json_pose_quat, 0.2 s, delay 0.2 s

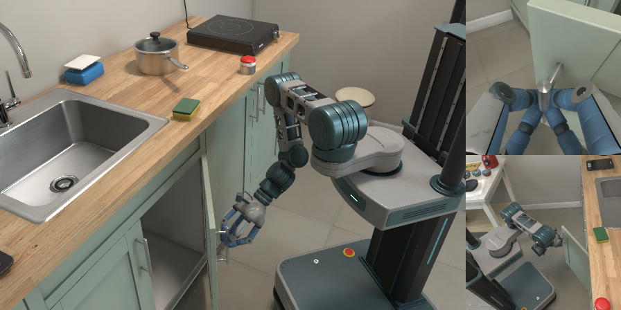R 490 -58 628, 73 22 -65, -23 -81 -54, 9, tips 0 -13 156, 14 0 156, 0 16 156, -15 0 156. Camera 752 793 1600, -25 -77 -58, -95 31 0
{"arm": {"position": [0.490, -0.058, 0.628], "rotation": [0.215, -0.881, 0.221, -0.360], "gripper": 0.009, "thumb": [0.000, -0.013, 0.156], "index": [0.014, 0.000, 0.156], "middle": [0.000, 0.016, 0.156], "ring": [-0.015, 0.000, 0.156]}}

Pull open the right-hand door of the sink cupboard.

{"arm": {"position": [0.399, -0.066, 0.630], "rotation": [0.251, -0.903, 0.118, -0.327], "gripper": 0.000, "thumb": [0.000, 0.013, 0.138], "index": [-0.024, 0.000, 0.125], "middle": [0.000, -0.024, 0.125], "ring": [0.024, 0.000, 0.125]}}
